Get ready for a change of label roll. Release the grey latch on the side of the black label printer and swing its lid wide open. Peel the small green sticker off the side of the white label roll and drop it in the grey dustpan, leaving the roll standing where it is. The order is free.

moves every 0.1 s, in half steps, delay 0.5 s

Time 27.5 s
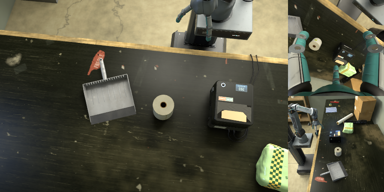C571 R545704396500600500599500484142t500418647i571541647m429541647e586643463

hold
Rt500508503i497498502m503498502
Rt500537510i482492507m517490507
Rt500569507i462482510m536479510
Rt500591489i451476507m547472507
Rt500579476i456478502m543475502
Rt500546478i473486499m526484499
Rt500518488i494497500m506496500
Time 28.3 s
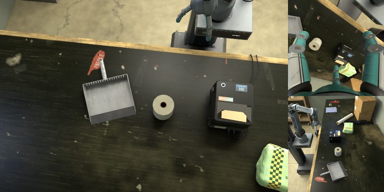C571 R545704396500600500599500484142t500420647i570541647m430541647e586643463

Rt500505496i498499499m502499499
Rt500495503i496496491m504498492
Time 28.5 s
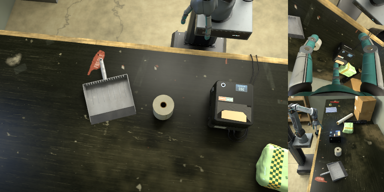C571 R545704396500600500599500484103t500452656i556534653m443533653e586643463

Rt500481511i495493474m507497474
Rt500472514i501496458m501500458
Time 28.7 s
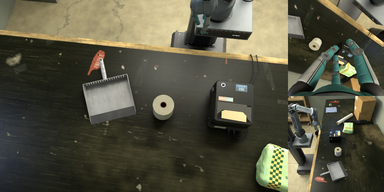C571 R545704396500600500599500484034t500511645i526519657m472515657e586643463

Rt500479509i506501463m495503462
Rt500485506i504504475
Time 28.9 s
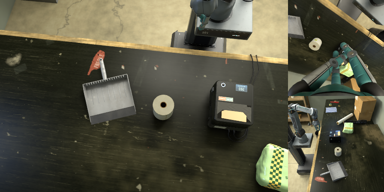C571 R545704396500600500599500484031t500529634i516514656m482510656e586643463

Rt500492503i503503493m498503490
Rt500496501i502501497m498502497
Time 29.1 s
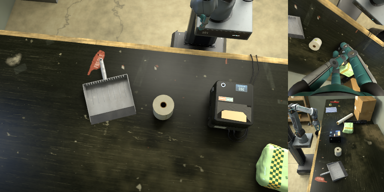C571 R545704396500600500599500484028t500529634i514513654m484509654e586643463

hold
R500506496502502496500
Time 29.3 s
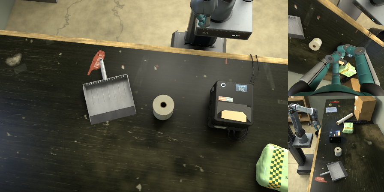C571 R545704396500600500599500484014t500519639i512506634m488505634e586643463

R499516490503506490500t500499500
R498530480506510481500
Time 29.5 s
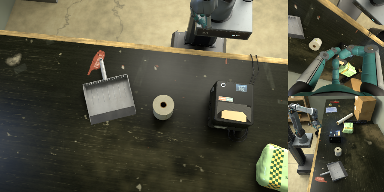C571 R545704396500600500599500484009t500504646i514508612m485508611e586643463

R499546470507516471500
R498558462510520465500
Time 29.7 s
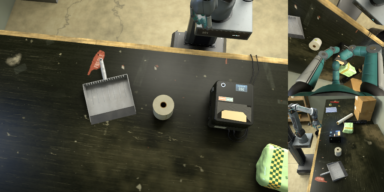C571 R545704396500600500599500484010t500502646i516509611m484509609e586643463

R497564460510522461500
R497566458510522461500
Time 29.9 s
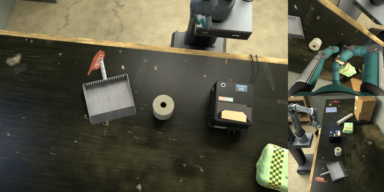C571 R545705396500600500599500484010t500501647i516509609m483510609e586643463

R499566460510522461500
R499566460512522460500
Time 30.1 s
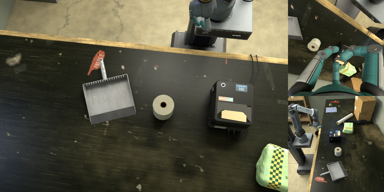C571 R545706395503600501598497482010t500500647i516509609m483510609e584643460

R499566460510524461500
R499568460509524459500
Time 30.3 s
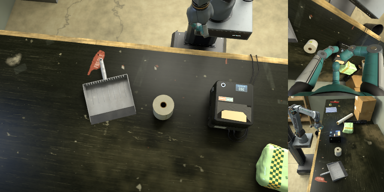C571 R545712392515599503596486475009t500500647i516509609m483510609e579644454

R499568460510524461500
R499568460512524460500
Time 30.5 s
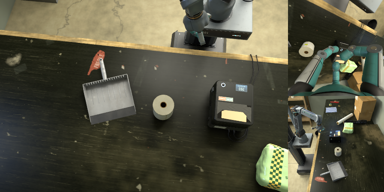C571 R545717388527596505592475469009t500500647i516509609m483510609e574646448

R499570460512526462500
R499572460512528462500
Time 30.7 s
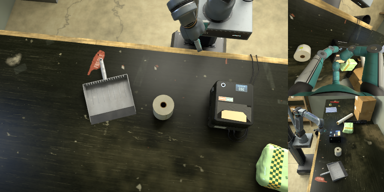C571 R545723384539592506586466462009t500500647i516509609m483510609e568649441

R499572458512528464500
R501574458514528464500
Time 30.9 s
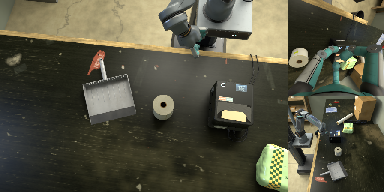C571 R546729381550586505578457455009t500500647i516509609m483510609e562653436

R501574458514530466500
R501574458514530466500
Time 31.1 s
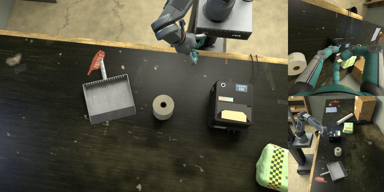C571 R546735377561579504569450448009t500500647i516509609m483510609e556658430

R501574458514530466500
R503574457514530466500
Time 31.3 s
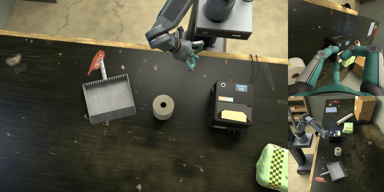C571 R546741373570572501558445441009t500500647i516509609m483510609e550663426

R503574459514530466500
R512572460512530468500
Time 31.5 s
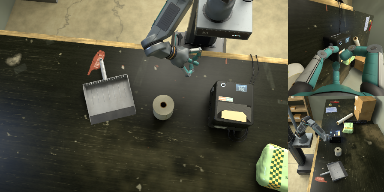C571 R546745370575566499550442436009t500500647i516509609m483510609e545669421

R524570463513528472500
R541564469511524477500
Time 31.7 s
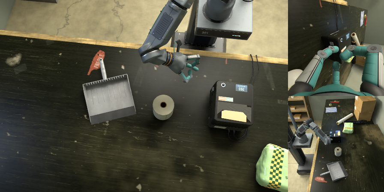C571 R546753365583556494535440428009t500500647i516509609m483510609e540675417

R557558473510520481500
R558548481506516485500
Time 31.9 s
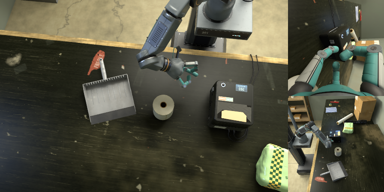C571 R546760361588547489522441423009t500500647i516509609m483510609e535682413

R551536486505512489500
R533522492
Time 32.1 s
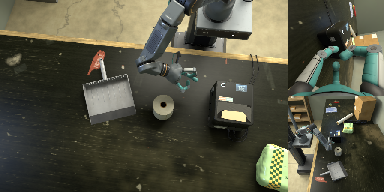C571 R547766358591538483509442419009t500500647i516509609m483510609e531689410

hold
hold
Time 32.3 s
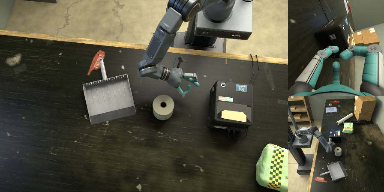C571 R550772354592532477498445416009t500500647i516509609m483510609e530694408

R502498502
hold
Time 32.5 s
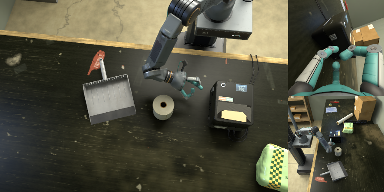C571 R555776352592528473491447415009t500500647i516509609m483510609e531697405

hold
R502498500
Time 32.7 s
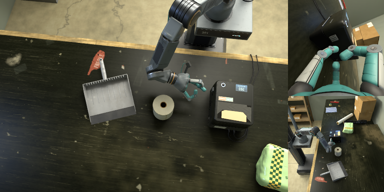C571 R559779351592526471487448415009t500500647i516509609m483510609e531699403

R506500497
R511500495
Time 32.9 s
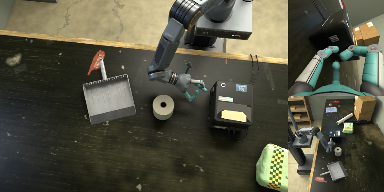C571 R559779351592526471487449415009t500500647i516509609m483510609e531699403

R513502494
R513502494
R511502495
R511502495
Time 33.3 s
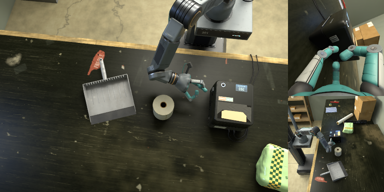C571 R560779351592526471487449415009t500500647i516509609m483510609e532699403

R511502493500498500500
R511502493
